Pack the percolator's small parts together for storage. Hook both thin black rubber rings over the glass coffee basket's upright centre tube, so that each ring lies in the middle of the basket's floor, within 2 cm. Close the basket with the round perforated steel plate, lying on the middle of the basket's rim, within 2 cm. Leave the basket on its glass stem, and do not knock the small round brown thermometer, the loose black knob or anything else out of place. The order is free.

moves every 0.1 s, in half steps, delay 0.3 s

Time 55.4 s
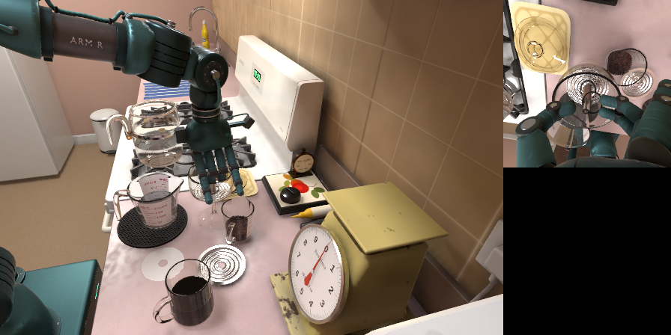C533 R475599397498600505542505409033t500474628i535602629m512526631r488526631l465598633

Rr500499500
Rm500498499
Rr500499500l500504496
hold
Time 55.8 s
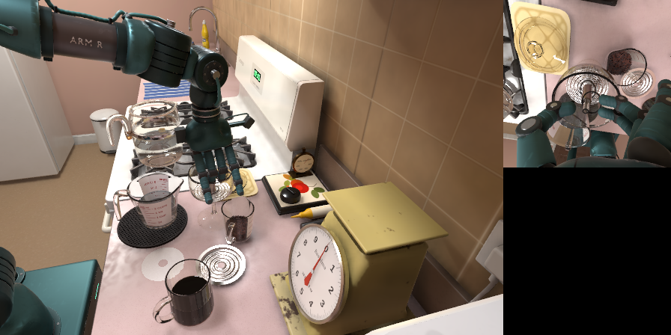C533 R475599397498600504542505409032t500474628i535602629m512525631r488524631l465598633

hold
R498498504498500500500
R497496508496500498500m500499500l500504496
R495494510494500497500
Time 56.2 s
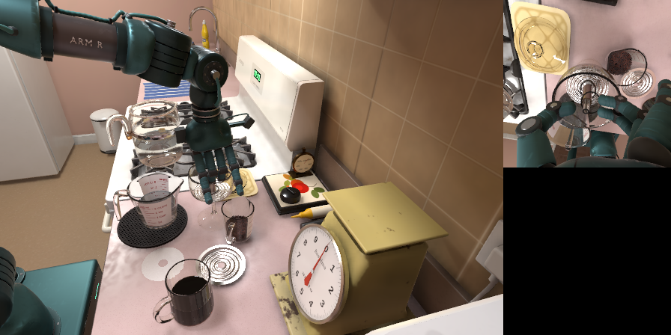C533 R475599397498600505542505409031t500474628i535602629m512524631r488523630l465598633

R497494508494500497500
R497496506494500497500
Rl500504496
hold
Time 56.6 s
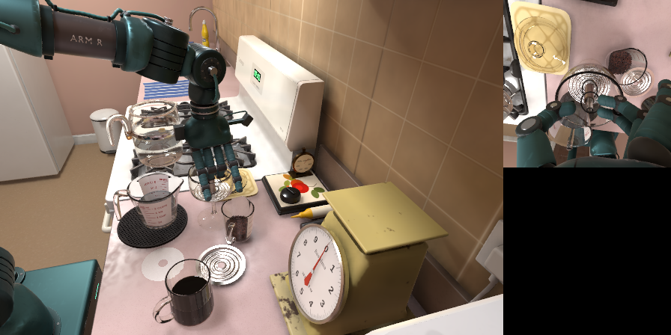C533 R474599399499600502542502409031t500474628i535602629m512523631r488523631l465598634

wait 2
Ri500489509m500506498r500506498l500500501
Ri500487509m500505497r500505497l500493506
Ri500487509m500506498r500506498l500495504
Ri500487508m500497503r500498503l500492506
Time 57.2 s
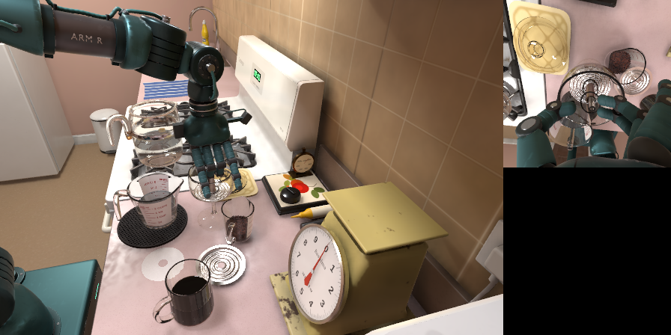C533 R474598399500600500542500409031t500474628i535602629m512523631r488523631l465597634

Ri500487507m500495503r500495503l500494504
Ri500488506m500495503r500495503l500498501
Rm500495503r500495503
Ri500494502m500495502r500495502l500499500
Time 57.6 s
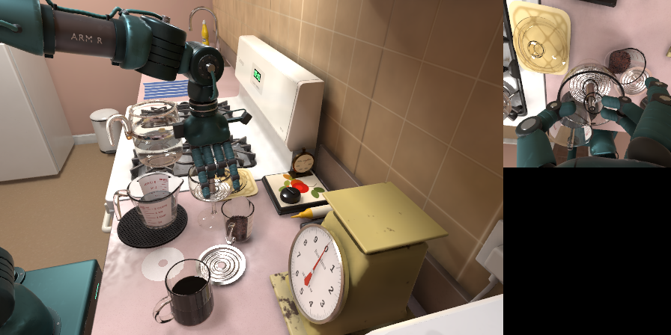C533 R474598399500600500542500409036t500474628i535589639m512528629r488528629l465592638

Ri500495501m500495502r500495502l500496502
hold
hold
hold
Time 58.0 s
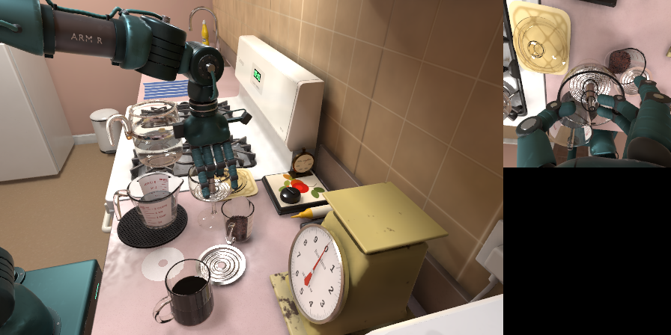C533 R474598399500600500542500409031t500474628i535577644m512523633r488523633l465589640

hold
Ri500494501m500506498r500506498l500492504
Rm500511503r500511503l500495502
Ri500494501m500512504r500512504
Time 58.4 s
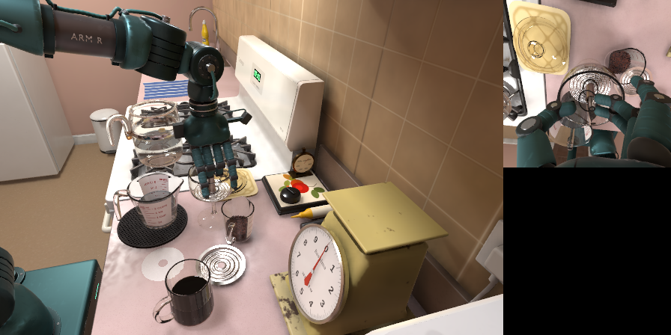C533 R474598399500600500542500409026t500474628i535573645m512519634r488519634l465585642

Ri500494501m500506503r500506503l500498500
Rm500499503r500499503l500497501
Ri500496500m500495503r500495503l500496501
Rm500495502r500495502l500495501
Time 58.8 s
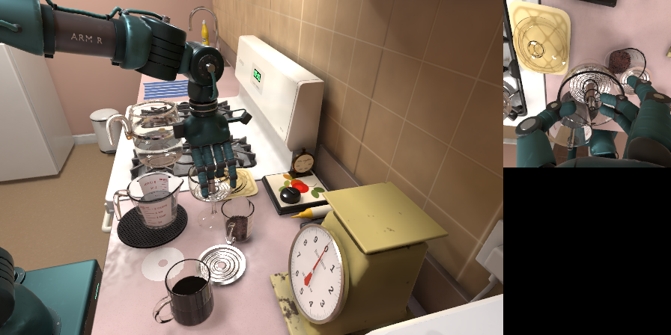C533 R474598399500600500542500409036t500474628i535567646m512529637r488529637l465580644

Rm500494502r500494502
Rm500494502r500494502l500495501
Rm500494502r500494502l500495501
Rm500496502r500496502l500495501
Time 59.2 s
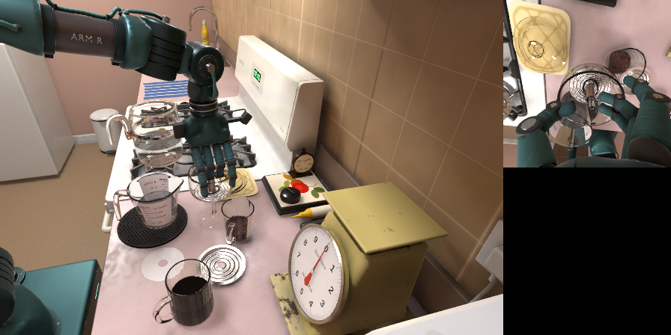C533 R474598399500600500542500409033t500474628i535562647m512525639r488525639l465574645

Rm500499502r500499502l500495501
Rm500501502r500501502l500495500
R500494500t500489503i500540483m500518496r500518496l500534483
R500482500t500492499m500514491r500514491
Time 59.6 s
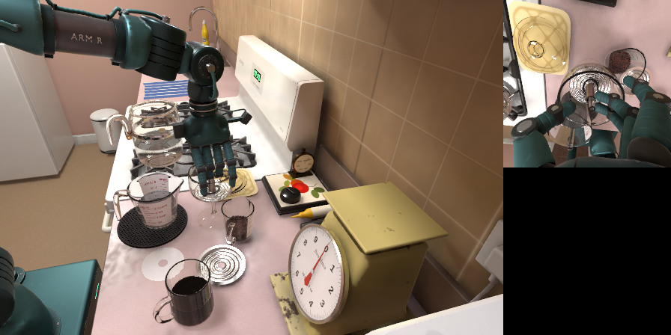C533 R474598399500600500542500409028t500473630i535562647m512520642r488520642l465570646

R502466496500498500500t500497499m500508488r500508488
R503454488m500498491r500498491
R507454469500496500500m500493496r500493496
R516464443500496500500t500501500m500491499r500491499
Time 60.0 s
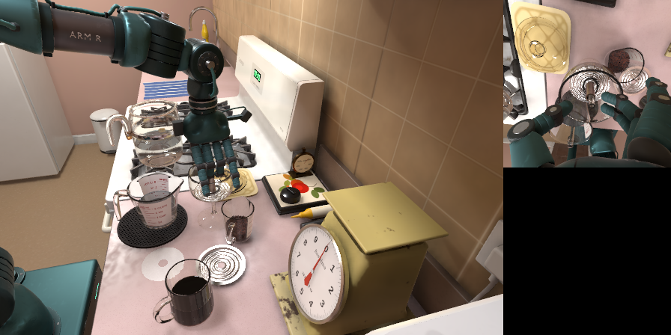C533 R474596399500600500542500409045t500468630i535596634m512531637r488531637l465597634

R525480416500494500500t500503503i500501499m500495500r500495500
R529498392500494500500t500504502
R532510379500494500500t500507500i500499501m500499499r500499499l500499500
R533512375500494500500t500500501i500501500m500498500r500498500l500500499
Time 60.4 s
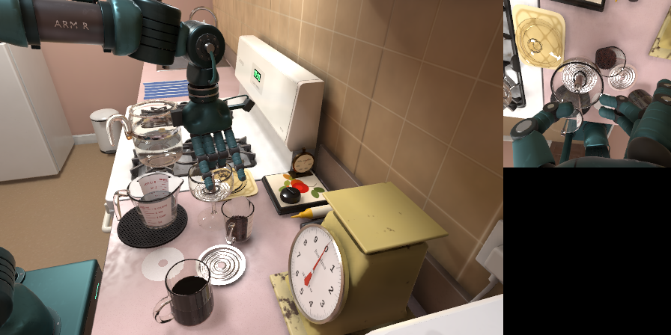C533 R476588391500600500544500410035t500470626i535602630m512524631r488524631l465602630

R532524379t500503501l500501499
R534544387498496500500t500502499i500499500m500497499r500497499l500501500
R531570409498496500500t500508497i500496503m500493497r500493497l500497503
R524588444498496500500t500502500i500501499m500499500r500499500l500499500
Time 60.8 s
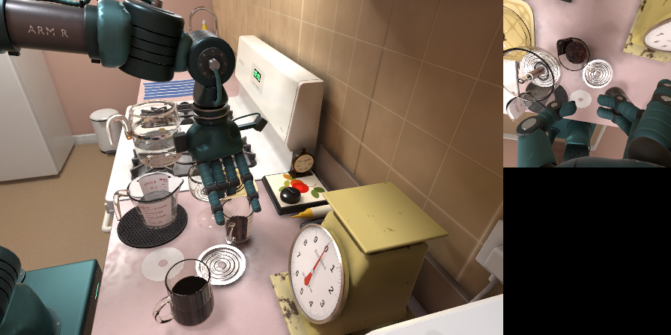C533 R483589367500600501548501412029t500474628i535603629m512522631r488522631l465601630

R515594471t500503499i500502498m500498500r500498500l500499501
R509588487498498500500t500499501m500503501r500503501
R505578494i500504496
R502574498m500502501r500502501l500503497
